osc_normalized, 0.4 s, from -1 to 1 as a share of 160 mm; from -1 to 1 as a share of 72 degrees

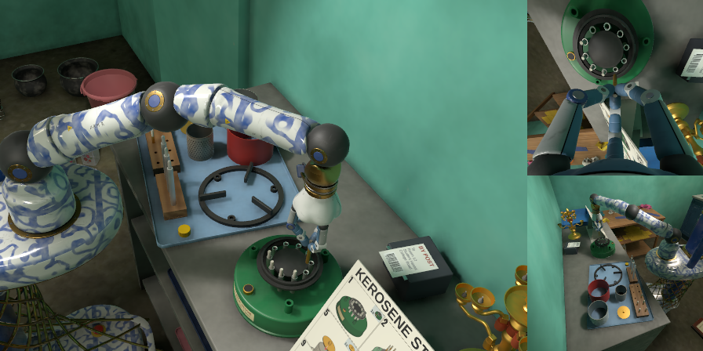R 595 -300 217, -1 1 -100, 88 -48 -2, 2, tips 0 -9 146, 8 4 146, -8 5 146. Base. Camera 284 -960 1052, 22 70 -68, 96 -26 4

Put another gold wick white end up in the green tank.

[-0.001, -0.004, -0.036, 0.000, 0.000, 0.000, 1.00, 0.000, 0.000, 0.000, -0.001, 0.008, 0.007, -0.006, -0.002, 0.005, 0.000, 0.000, 0.000]
